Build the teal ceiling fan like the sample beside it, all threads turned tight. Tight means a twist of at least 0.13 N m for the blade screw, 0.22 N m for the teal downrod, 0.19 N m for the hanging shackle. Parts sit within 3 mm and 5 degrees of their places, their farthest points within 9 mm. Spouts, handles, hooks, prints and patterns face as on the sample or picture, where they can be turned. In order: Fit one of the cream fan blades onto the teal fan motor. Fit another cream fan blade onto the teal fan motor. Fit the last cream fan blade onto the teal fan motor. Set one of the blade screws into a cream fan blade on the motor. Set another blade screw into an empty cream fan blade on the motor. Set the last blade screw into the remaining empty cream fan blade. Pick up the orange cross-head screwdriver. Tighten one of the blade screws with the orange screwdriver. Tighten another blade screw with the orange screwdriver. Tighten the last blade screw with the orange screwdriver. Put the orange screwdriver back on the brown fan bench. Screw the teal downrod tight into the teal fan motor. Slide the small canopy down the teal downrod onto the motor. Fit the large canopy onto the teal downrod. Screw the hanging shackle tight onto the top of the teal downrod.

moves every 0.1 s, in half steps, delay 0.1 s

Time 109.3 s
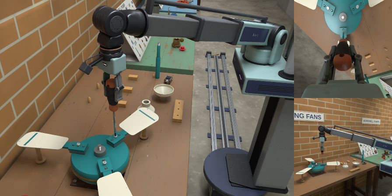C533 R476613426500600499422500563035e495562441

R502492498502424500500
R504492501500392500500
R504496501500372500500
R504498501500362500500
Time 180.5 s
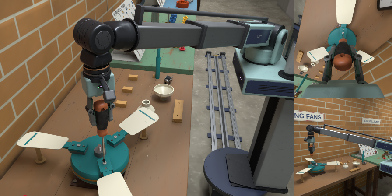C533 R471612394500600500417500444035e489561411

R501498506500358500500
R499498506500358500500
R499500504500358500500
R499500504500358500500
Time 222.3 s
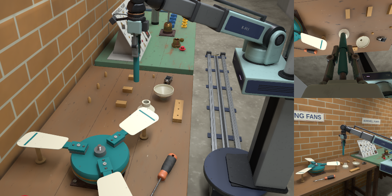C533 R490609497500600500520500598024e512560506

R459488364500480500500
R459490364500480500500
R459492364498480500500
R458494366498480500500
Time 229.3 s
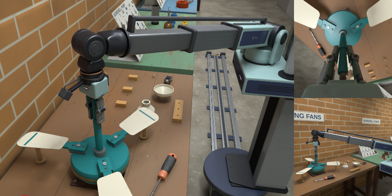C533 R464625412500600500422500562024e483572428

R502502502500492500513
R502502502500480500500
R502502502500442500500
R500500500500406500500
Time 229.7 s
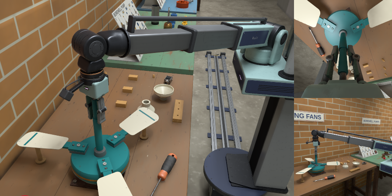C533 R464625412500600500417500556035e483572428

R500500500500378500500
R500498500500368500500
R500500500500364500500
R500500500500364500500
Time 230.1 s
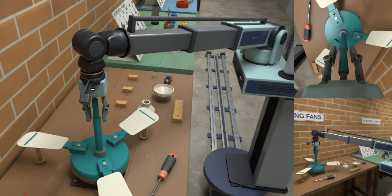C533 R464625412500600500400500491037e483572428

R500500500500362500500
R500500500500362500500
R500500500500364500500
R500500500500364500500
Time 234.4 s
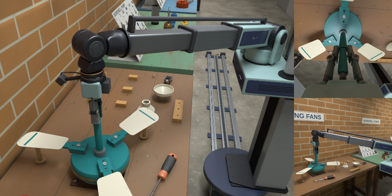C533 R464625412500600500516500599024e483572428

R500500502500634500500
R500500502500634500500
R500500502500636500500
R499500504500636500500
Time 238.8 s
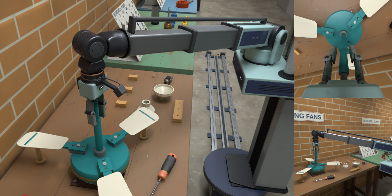C533 R464625412500600500464500407036e483573428

R500500500500364500500
R500500500500364500500
R500500500500362500500
R500500500500362500500
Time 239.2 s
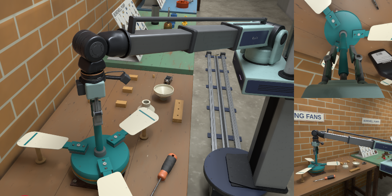C533 R464625412500600500542500409036e483573428

R500500500500362500500
R500500500500364500500
R500500500500364500500
R500500500500364500500
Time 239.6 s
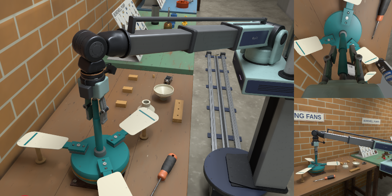C533 R464625412500600500595500468036e483573428

R500500500500364500500
R500500500500364500500
R500500500500364500500
R500500500500362500500
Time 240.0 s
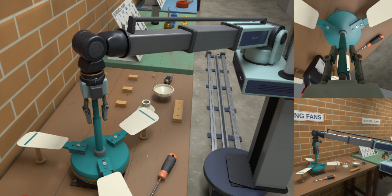C533 R464625412500600500589500546036e483573428

R500500500500362500500
R500500500500362500500
R500500500500364500500
R500500500500368500500
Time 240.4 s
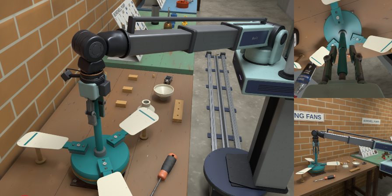C533 R464625412500600500528500596036e483573428

R500500500500390500500
R500500500498418500500
R500500500498452500500
hold
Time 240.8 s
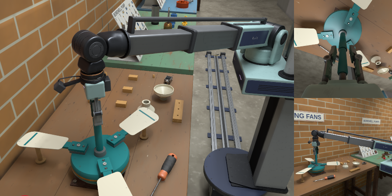C533 R464626412500600500462500592036e483573428

hold
hold
hold
R500500500500500500464
hold
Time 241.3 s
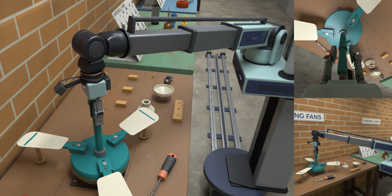C533 R464626412500600500453501588036e483573428

hold
hold
hold
hold
R500500500502510500500
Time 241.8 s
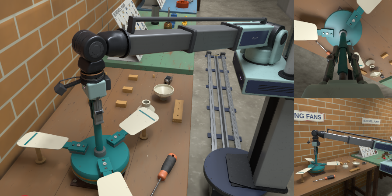C533 R464625412500600500453501588024e483573428

R500500500502528500500
R500500500502556500500
R500500500502590500500
R500500500502616500500
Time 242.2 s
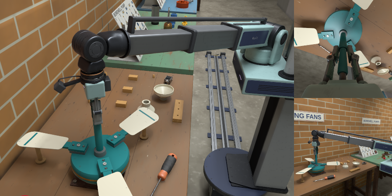C533 R464626412500600500472501596024e483573428

R500500500502628500500
R500500500502632500500
R500500502502634500500
R500500502502634500500
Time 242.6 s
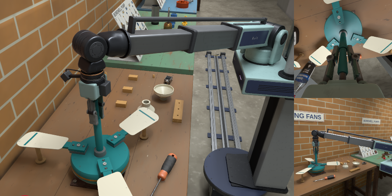C533 R464626412500600499544501590024e483573428

R500500502502636498500
R500500502500636498500
R500500502500636498500
R500500502500634498500
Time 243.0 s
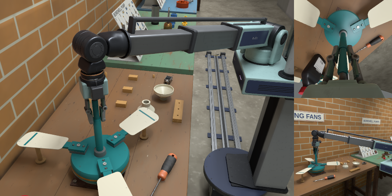C533 R464626412500600500595501531024e483573428

R502500502500634498500
R502500502500634498500
R502500502500634498500
R502500502500634498500
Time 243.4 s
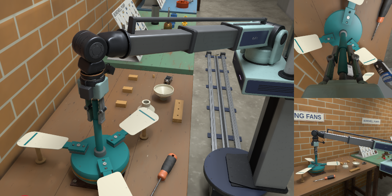C533 R464626412499600500589501454024e483573428

R502500502500634498500
R502500502500636498500
R504500502498636498500
R504500502498634500500
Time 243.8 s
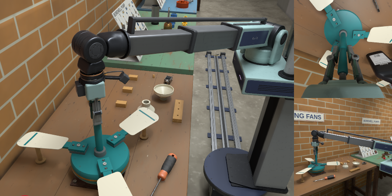C533 R464626412500600500530500405024e483573427

R504500502498634500500
R504500500498634500500
R504500500498634500500
R504500500498634500500
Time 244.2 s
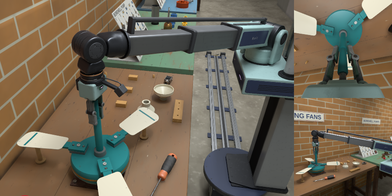C533 R464626412500600501453500412024e483573427

R502500500498634500500
R502500500498636500500
R502500498498636500500
R502500498500634500500
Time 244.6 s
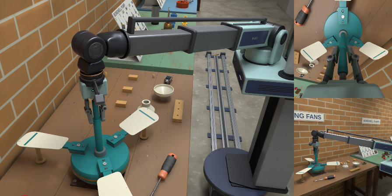C533 R464626412500600500404500471024e483573428

R502500498500634500500
R502500498500620500500
R500500498500596500500
R500500500500562500500
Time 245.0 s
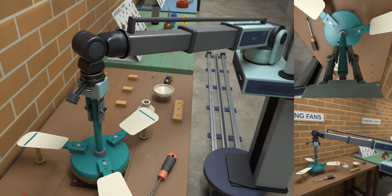C533 R464626412500600500410500544024e483573428

R500500500500532500500
hold
R500500500500504500500
hold
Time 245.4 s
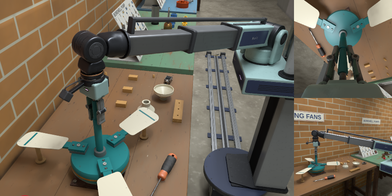C533 R464626412500600500421500562024e483573428

hold
R500500500500494500513
R500500500500480500500
R500500500500444500500
R500500500500406500500
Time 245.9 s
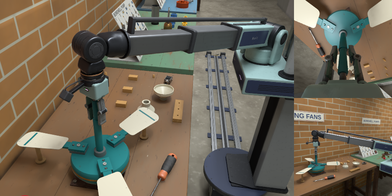C533 R464626412500600500419500559037e483573428

R500500500500378500500
R500500500500368500500
R500500500500364500500
R500500500500364500500
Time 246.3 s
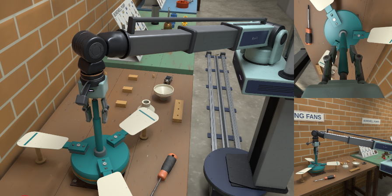C533 R464626412500600500400500501037e483573428

R500500500500364500500
R500500500500364500500
R500500500500364500500
R500500500500364500500
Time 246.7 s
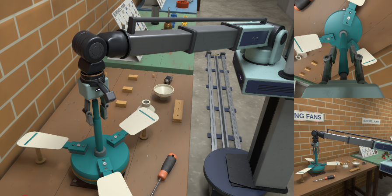C533 R464626412500600500430500429037e483573428

R500500500500364500500
R500500500500364500500
R500500500500362500500
R500500500500368500500
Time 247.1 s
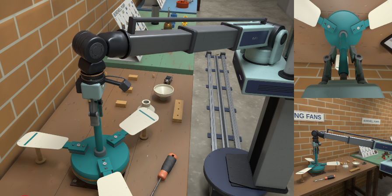C533 R464626412500600500503500400037e483573428

R500500500500390500500
R500500500500420500500
R500500500500452500500
hold
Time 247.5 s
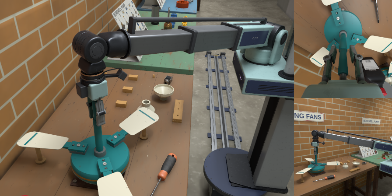C533 R464626412500600500564500424037e483573428

hold
hold
hold
R500500500500500500463
hold
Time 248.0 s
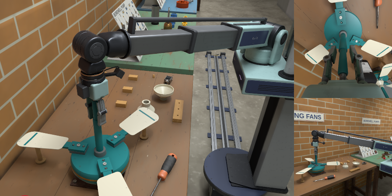C533 R464626412500600500572500430037e483573428

hold
hold
hold
hold
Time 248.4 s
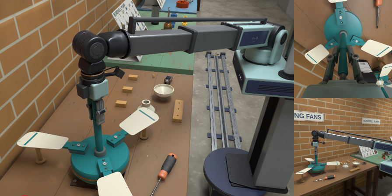C533 R464626412500600500572500430024e483573428

R500500500500504500500
R500500500500516500500
R498500500500536500500
R498500500500566500500
R498500500500594500500
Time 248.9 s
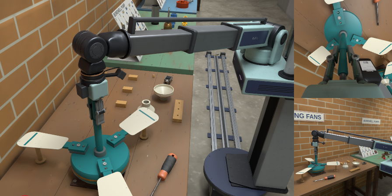C533 R464626412500600500562500422024e483573428

R500500500500610500500
R500500500500618500500
R498500500500620500500
R498500500500622500500
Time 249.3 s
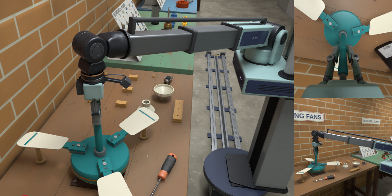C533 R464626412500600500504500400024e483573428

R498500500500622500500
R498500502500620500500
R500500502500620500500
R500500502500622500500
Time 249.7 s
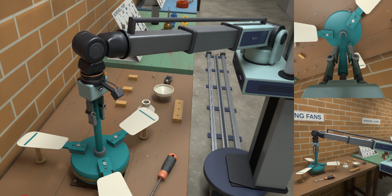C533 R464626412500600500438500422024e483573427

R500500502500622500500
R502500500500620500500
R500500500500600500500
R500500502500574500500
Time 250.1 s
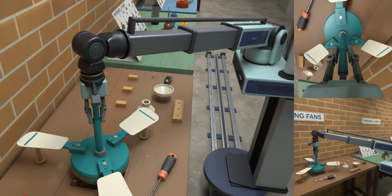C533 R464626412500600500402500480024e483573428

R500500502500544500500
hold
hold
hold
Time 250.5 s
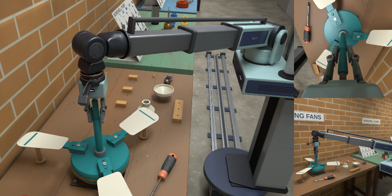C533 R464626412500600500400500505024e483573428

hold
R500500498500502500520
hold
hold
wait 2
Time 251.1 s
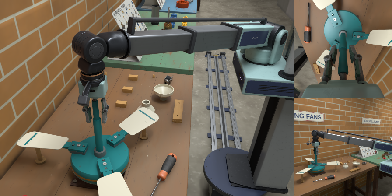C533 R464626412500600500400500505044e483573428

hold
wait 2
R500488502500500500520
R500474502
R500450500
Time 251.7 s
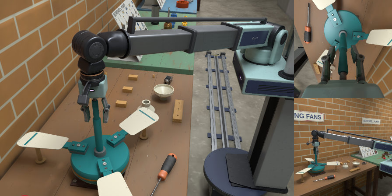C533 R464625412500600500400500505044e483573428

R500426500
R500402500
R502388500
R507390505498502500500
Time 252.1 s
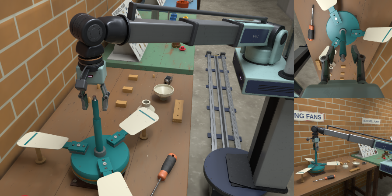C533 R464612412500600500400500505055e483563428

R517406512494504501500
R533436526485510506500
R551464541477514509500
R564498550468518512500
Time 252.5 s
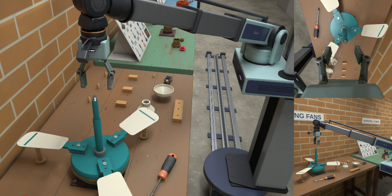C533 R467597415498600495400498509064e486548431

R570520555464520514500
R568542553462522513500
R562554548462524513500
R557566543462524513500
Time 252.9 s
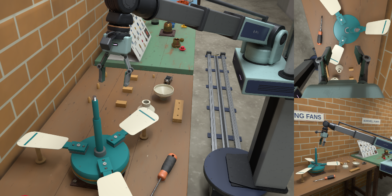C533 R479601424488596475403494522064e502552450

R549572540462522513500
R546578536462522513500
R540582531462522515500
R537584529462524515500
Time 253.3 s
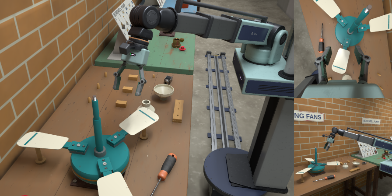C533 R487613430476587457407493536064e518568468

R535586527462524515500
R531590526462524513500
R528590522464522514500
R524584521464522514500
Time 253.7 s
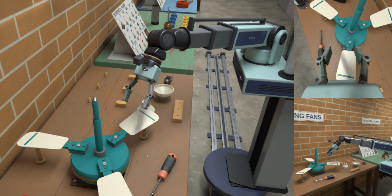C533 R493628435462573443414495550064e533588480

R520576519466520514500
R516562514472516511500
R511548509483512508500
R505528505
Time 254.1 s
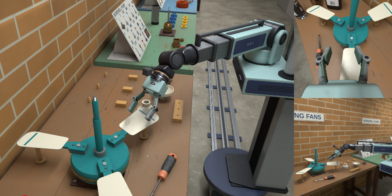C533 R497641438451558435420499560064e544607489

R504514502496504501500
hold
R500500500
hold
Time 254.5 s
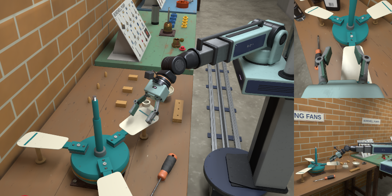C533 R497644438448556435422500562064e547611490

hold
B500497500
B500488500
B499476500
B499464500
B499454501
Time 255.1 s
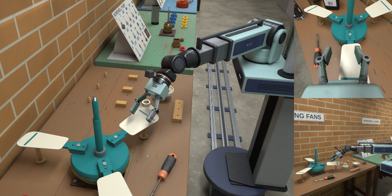C533 R498644443448556435422500562064e547611495

B498445501
B498439500
B498436500
B498436500
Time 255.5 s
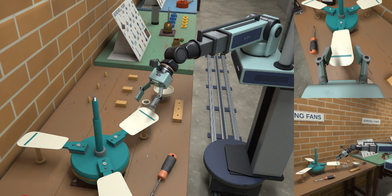C533 R502643465449556435422500562064e551611517

B498438501
B498443501
B499449501
B499458500
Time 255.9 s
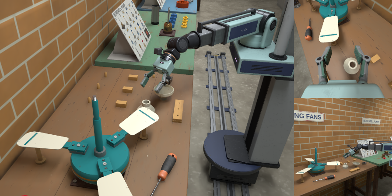C533 R506643492449556435421500562064e556611544

B498468500
B499480500
hold
hold
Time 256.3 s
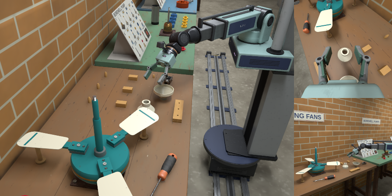C533 R509643506449556435421500562064e558611558

hold
hold
hold
hold
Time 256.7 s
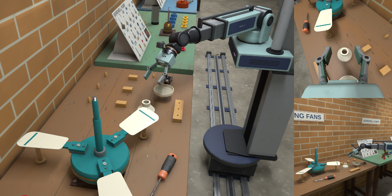C533 R509644506449556435421500562064e558611558

R500512500
R500526502
R499550504
R499566506
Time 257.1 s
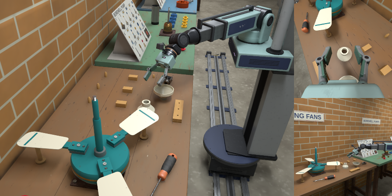C533 R509646506449556435421500562064e558613558

R497564506
R496550501
R496528499
hold
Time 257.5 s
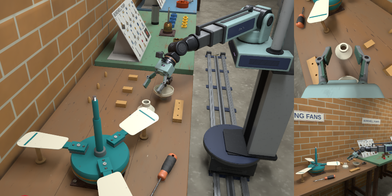C533 R508656507449556435421500562064e558621559

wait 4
R500500498
hold
hold
R500500498
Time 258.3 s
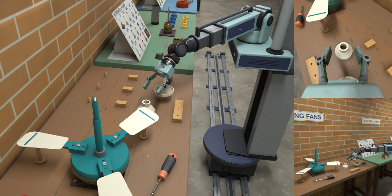C533 R508657506449556435421500562064e557622558

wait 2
R497506496
R491516491
R484530484
R479542477
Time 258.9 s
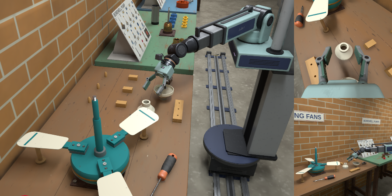C533 R508658506449556435421500562064e557623558

R477548473
R478548471
R483538476
R488528482
